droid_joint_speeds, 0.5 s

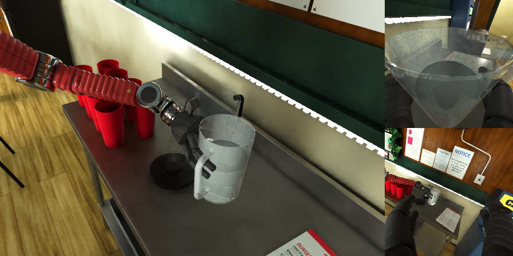R joints 34 21 3 116 101 -83 39, 456 -107 517, 13 99 -7, 92 -10 37, 126, tips 18 -74 147, 18 74 147, -18 74 147, -18 -74 147. L joints -30 39 29 101 -89 26 -136, 445 566 169, 94 -7 -34, -7 -100 3, 120, tips 18 66 148, 18 -70 146, -18 -67 146, -18 64 147. Torso joints 617. Camera 630 83 638, -39 69 -60, 86 51 3

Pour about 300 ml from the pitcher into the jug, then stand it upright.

[0.00, 0.00, 0.00, 0.00, 0.00, 0.00, 0.00, 0.00, 0.000, 0.000, 0.000, 0.000, 0.000, 0.000, 0.000, 0.000, 0.000, 0.000, 0.000, 0.000, -0.47, -0.16, 0.48, 0.48, -0.40, 0.06, 1.07, 0.17, 0.000, 0.000, 0.000, -0.002, -0.002, 0.000, 0.000, 0.000, 0.000, 0.000, 0.000, 0.000, 0.000]
